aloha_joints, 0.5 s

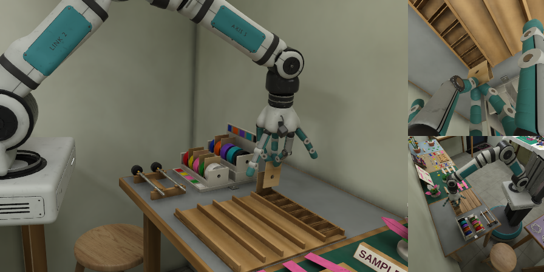R joints -6 33 86 7 58 -108, 666 90 113, 4 10 -99, -34 93 9, 2, tips 0 -7 146, 103 -33 138, 6 8 147, -6 8 147, -103 -33 137. Torso joints 593. Base. Camera 300 -808 448, 19 94 -28, 98 -18 4
[-0.106, 0.580, 1.502, 0.119, 1.014, -1.876, 0.01, 0.000, -0.007, 0.146, 0.103, -0.033, 0.138, 0.006, 0.008, 0.147, -0.006, 0.008, 0.147, -0.103, -0.033, 0.137, 0.593, 0.000, 0.000, 0.000]

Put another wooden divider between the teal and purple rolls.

[-0.199, 0.486, 1.467, 0.106, 1.134, -1.765, 0.00, 0.000, 0.001, 0.142, 0.095, -0.030, 0.142, 0.000, 0.001, 0.142, -0.001, 0.002, 0.142, -0.090, -0.030, 0.145, 0.593, 0.000, 0.000, 0.000]
